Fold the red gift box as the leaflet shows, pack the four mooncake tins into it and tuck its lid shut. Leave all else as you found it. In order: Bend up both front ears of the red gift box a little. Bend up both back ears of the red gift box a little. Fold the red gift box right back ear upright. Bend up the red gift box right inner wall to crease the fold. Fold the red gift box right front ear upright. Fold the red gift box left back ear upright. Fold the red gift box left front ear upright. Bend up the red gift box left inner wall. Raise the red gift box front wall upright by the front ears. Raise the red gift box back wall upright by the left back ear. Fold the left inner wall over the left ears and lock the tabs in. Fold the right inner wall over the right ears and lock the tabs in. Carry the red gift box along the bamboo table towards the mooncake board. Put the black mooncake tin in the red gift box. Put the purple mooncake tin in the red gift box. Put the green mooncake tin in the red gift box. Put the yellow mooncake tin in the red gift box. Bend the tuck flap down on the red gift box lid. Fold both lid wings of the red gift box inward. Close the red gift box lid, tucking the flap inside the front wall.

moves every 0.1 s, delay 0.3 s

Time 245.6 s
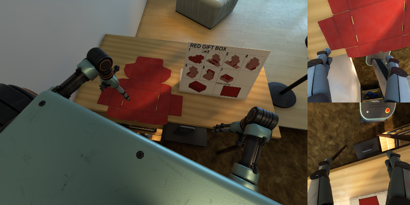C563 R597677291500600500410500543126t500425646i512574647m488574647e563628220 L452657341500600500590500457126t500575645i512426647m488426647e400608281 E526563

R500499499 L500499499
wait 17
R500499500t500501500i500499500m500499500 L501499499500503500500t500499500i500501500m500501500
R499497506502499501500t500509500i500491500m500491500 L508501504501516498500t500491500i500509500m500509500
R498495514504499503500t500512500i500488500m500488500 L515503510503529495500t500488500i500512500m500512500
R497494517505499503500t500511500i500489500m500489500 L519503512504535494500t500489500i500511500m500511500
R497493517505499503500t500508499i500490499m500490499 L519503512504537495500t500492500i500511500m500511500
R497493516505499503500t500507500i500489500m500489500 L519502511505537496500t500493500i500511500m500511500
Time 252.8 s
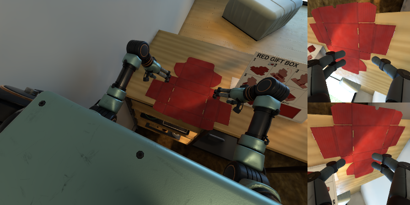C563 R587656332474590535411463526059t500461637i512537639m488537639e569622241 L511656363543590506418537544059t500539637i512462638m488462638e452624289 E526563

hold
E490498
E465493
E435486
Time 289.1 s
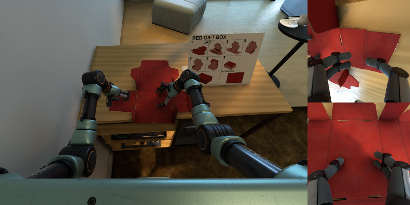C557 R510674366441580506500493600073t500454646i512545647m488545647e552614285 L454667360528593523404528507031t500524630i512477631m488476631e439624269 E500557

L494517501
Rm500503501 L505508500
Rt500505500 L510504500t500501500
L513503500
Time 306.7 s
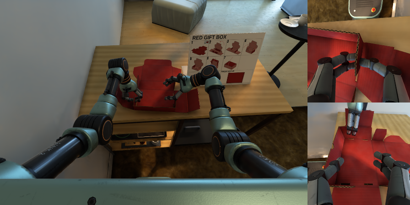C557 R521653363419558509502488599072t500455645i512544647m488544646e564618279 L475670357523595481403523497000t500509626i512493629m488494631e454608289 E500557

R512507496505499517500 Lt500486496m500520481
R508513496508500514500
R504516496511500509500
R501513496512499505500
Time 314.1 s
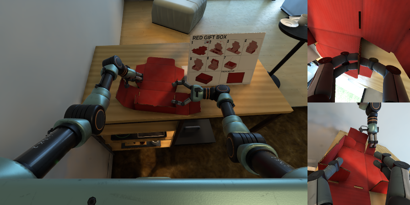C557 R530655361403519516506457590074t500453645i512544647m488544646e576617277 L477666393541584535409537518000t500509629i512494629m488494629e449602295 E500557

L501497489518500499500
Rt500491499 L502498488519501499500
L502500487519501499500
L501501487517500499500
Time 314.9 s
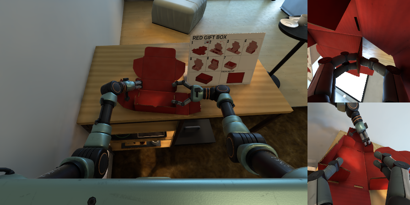C557 R530655361403519516506456590074t500453645i512544647m488544646e576617277 L477664386541558571409525533000t500510630i512494629m488495630e451624266 E500557

L501506487489500501500
Rt500494500 L501508486488500501500
Rt500496500 L502510487488500502500
L503512487488500502500
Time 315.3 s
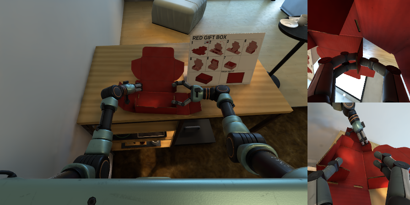C557 R530655361403519516506457590076t500451645i512544647m488544646e576617278 L477665382538561570408524530000t500509630i512493630m488494630e452626262 E500557

Rt500497500 L503514486487500502500
R500507499t500497500 L502517486487500502500
Rt500497500 L502518487487500501500
Rt500498500 L503519488487500501500
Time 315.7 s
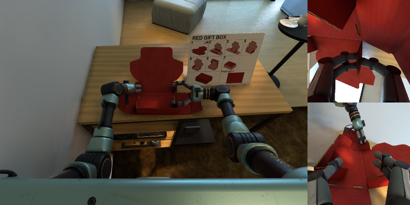C557 R530655361403519516506457590075t500452645i512544647m488544646e576617279 L476665378535571561406526524000t500509629i512493631m488494629e453625263 E500557

L503519489488500501500
L502519491490499501500t500483488m500517490
L501518492491499501500
Rt500497500 L501517493492500500500
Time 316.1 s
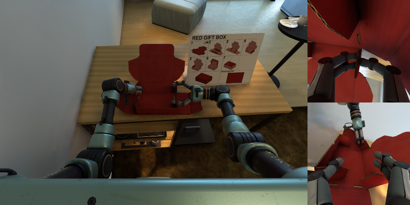C557 R530655362403519516506457590074t500453645i512544647m488544646e576617279 L476668375533580550405526519000t500508627i512493631m488492629e454624266 E500557

L500516495493500500500
hold
hold
R501506500t500497501 L501514495
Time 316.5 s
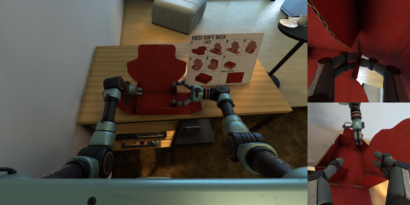C557 R530655362403519516506457590073t500454645i512544647m488544646e576617279 L476671372531585543405526517000t500508626i512492631m488491629e455623268 E500557

R503506500 L502516493
R503506500 L502516492497499498500
R503506500 L502514493497499497500t500484491i500517488
R503506499t500496500 L502515493498500497500
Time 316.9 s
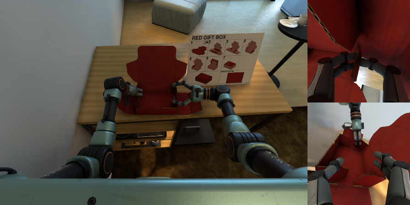C557 R530656361403519516506457590072t500455646i512544647m488544646e576617279 L477672371531586542405526516000t500508626i512492631m488491629e455623268 E500557

R503506498 L502515493498500497500
R503506497t500495499 L502514494
L501512494497500498500i500518486
L501511494
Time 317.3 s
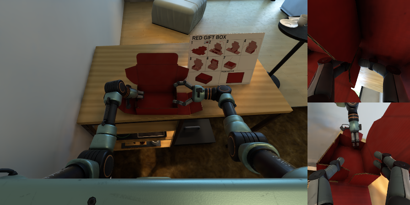C557 R532656361403519516506457590071t500456646i512544647m488544646e577616279 L478675369533585542405529516000t500507626i512492632m488491629e455624266 E500557

Rt500492499
hold
Rt500492500
R501505497501500499500t500491500
hold
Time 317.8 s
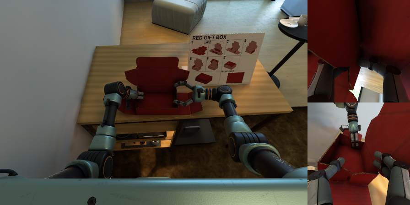C557 R533656361403519516507456590070t500457645i512544647m488544646e577617278 L478675368534584542406530515000t500507625i512492632m488491630e455624265 E500557

Rt500491500
R500506497500500499500t500490500
R500507498496500499500 Lt500485492i500519485
R500509498491500500500
R500510498489499500500t500490499
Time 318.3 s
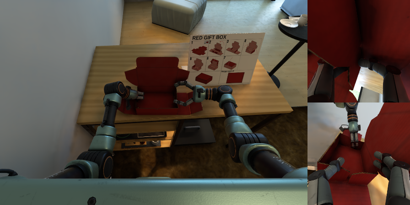C557 R533656361403519517507456589071t500456645i512544647m488544646e578617278 L478675368534584542406530515000t500507625i512492632m488491630e455624264 E500557

R500510498489499500500
R501510497488501500500t500489499
R501511496487501499500
R501511496488501499500
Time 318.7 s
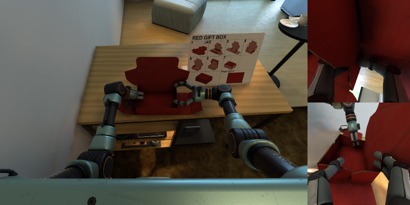C557 R533657362403520514507468594072t500455645i512544647m488544646e577615281 L478675368534584542406530515000t500507625i512492632m488491630e455624264 E500557

R501510496490500499500
hold
R500507496498500499500t500493500
Rt500496500
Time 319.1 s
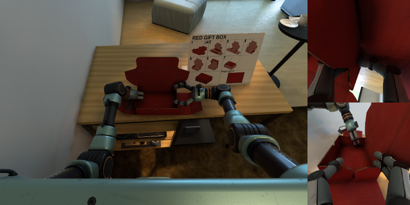C557 R533659362403522512509486599074t500453645i512544647m488544646e577612284 L478675368534584542406530515000t500507625i512492632m488491630e455624264 E500557

Rt500497500
Rt500498500 Lt500489495i500515489m500514493
Rt500499500 L501506494498501498500t500496498i500506496m500505498
Rt500500501 L501501494498501497500t500501500i500499500m500500501
L502497496498500496500t500502500i500498500m500498500
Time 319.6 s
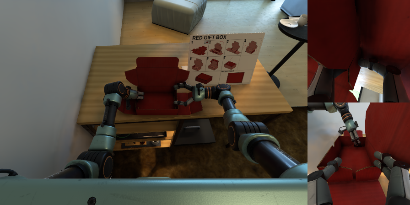C557 R533659362403522511508488599077t500450645i512544647m488545646e577611286 L478675368534584542406530515000t500507625i512492632m488491630e455624265 E500557

Rt500501500 L504490498498500496500t500503500i500497499m500497499
R501507496m500500501 L504473496495499496500t500504500i500496499m500496499
Rt500501500 L502458494491499497500t500510502i500490499m500493500
L495453492490499501500t500509503i500492499
